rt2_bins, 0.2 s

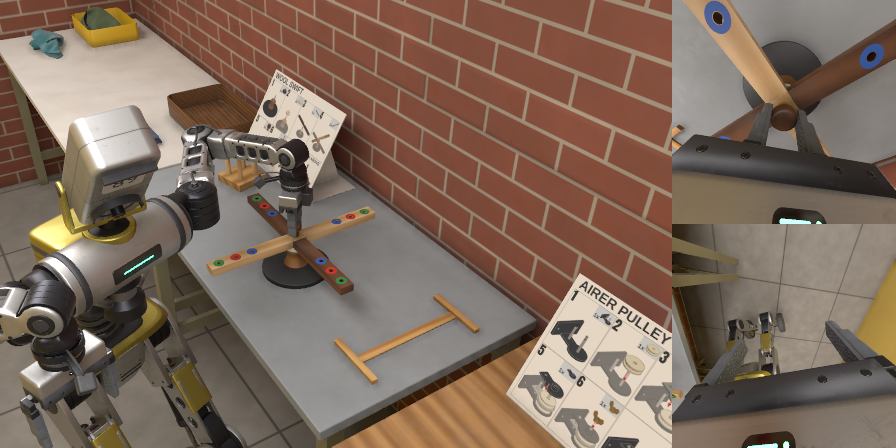R 322 -297 285, 0 0 -100, 0 -100 0, 110. L 129 465 130, 0 0 -100, -38 93 0, 32. Base. Camera 1026 -633 1093, -48 68 -56, 81 58 1

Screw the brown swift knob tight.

0 128 128 128 128 128 128 0 128 128 128 128 128 128 153 128 128 128
